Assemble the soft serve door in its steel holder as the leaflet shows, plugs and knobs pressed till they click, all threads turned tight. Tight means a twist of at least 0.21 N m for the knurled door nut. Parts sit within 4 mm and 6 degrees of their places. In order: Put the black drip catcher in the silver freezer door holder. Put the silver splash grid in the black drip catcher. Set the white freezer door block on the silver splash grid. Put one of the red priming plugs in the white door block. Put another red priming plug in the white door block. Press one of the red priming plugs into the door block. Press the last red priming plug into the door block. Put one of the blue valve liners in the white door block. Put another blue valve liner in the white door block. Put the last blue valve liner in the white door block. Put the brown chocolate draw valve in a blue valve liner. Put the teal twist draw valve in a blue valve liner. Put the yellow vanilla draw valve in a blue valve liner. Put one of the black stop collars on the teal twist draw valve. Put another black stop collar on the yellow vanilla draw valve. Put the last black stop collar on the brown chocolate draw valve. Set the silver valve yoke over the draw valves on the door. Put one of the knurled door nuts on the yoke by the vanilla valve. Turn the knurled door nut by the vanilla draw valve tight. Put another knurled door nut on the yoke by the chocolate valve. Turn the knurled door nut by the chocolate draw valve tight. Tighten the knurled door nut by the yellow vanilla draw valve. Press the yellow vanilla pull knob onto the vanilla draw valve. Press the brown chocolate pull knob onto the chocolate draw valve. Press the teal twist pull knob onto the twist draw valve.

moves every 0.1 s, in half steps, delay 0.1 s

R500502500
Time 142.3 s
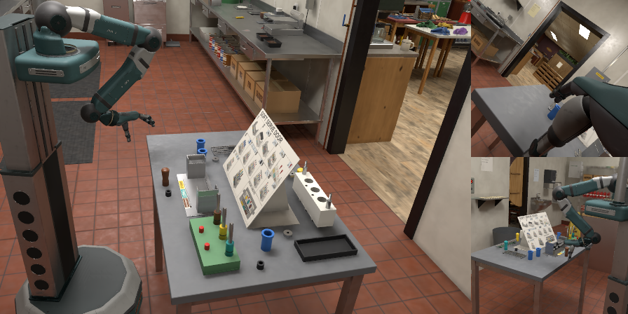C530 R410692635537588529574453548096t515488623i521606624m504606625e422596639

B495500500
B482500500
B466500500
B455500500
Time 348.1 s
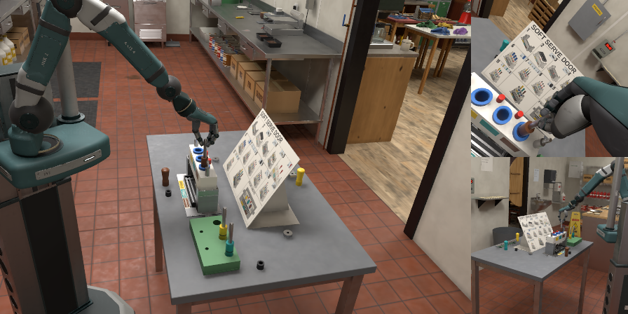C530 R482658554504600500596496529003t515537624i521555625m504554625e393546524

R499514497
R500514500
R500512500
R500512500
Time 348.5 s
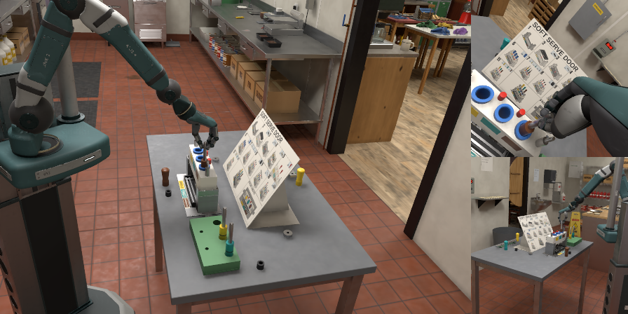C530 R482661553504600500596496529003t515537624i521555625m504554625e394547525

R500512500
R500512500
R500512500
R498514499
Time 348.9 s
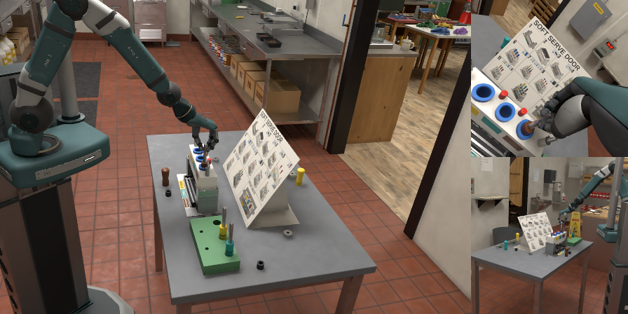C530 R483663554504600500596496529003t515537624i521555625m504554625e396548525

R498514499
R500512500
R500512500
R500512500
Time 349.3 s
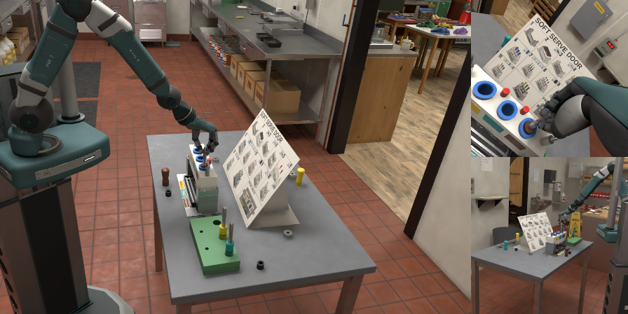C530 R483666554504600500596496529003t515537624i521555625m504554625e398548526

R498514499
hold
R498508499
R500502500
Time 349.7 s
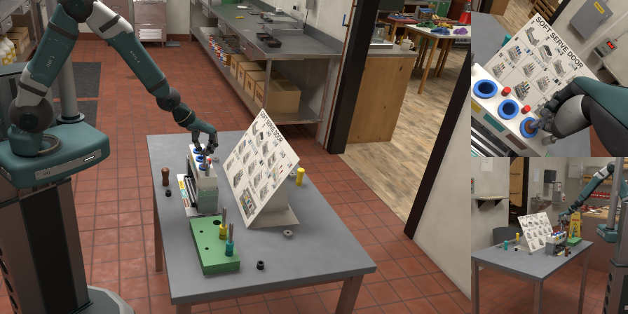C530 R482667553505600500596495529003t515537624i521555625m504554625e399549526

hold
hold
R500502500
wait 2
Rt501505499i499496499m500498500
Rt500499500i500499500m500499500
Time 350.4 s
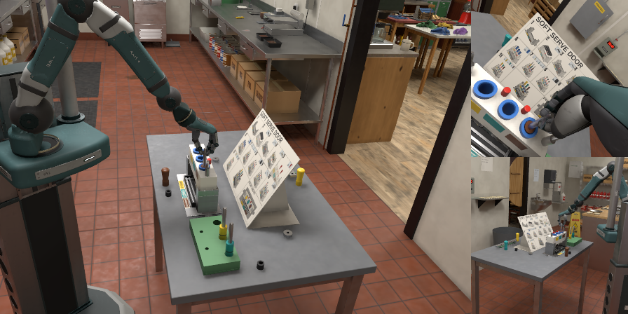C530 R483667554504600500596496529004t515536624i521555625m504554625e399549526

Rt500498500i500502500m500502500
R498504499t500496500i500504500m500505500
Rt500490500i500512500m500512500
Rt500489500i500512500m500514500
Rt500494500i500508500m500509500
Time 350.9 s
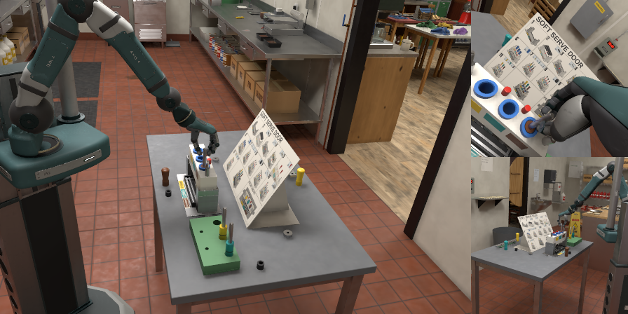C530 R482667553504600500596496529019t515529624i521563625m504562625e399549526

hold
hold
hold
R500492500
R500472500
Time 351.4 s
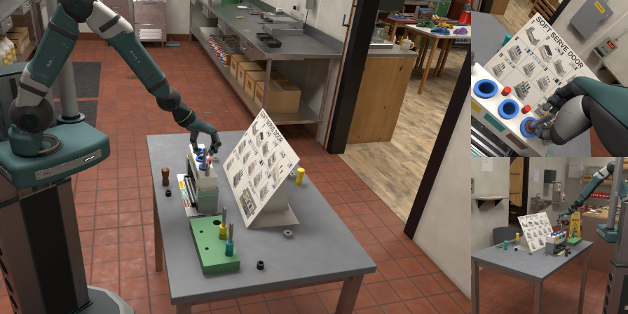C530 R482667553504600500596496529029t515525624i521568625m504569625e399549526

R506466479500504500500t500498500i500502500m500502500
R517474444500512500500
R531490409499522502500
R538504384501528503500
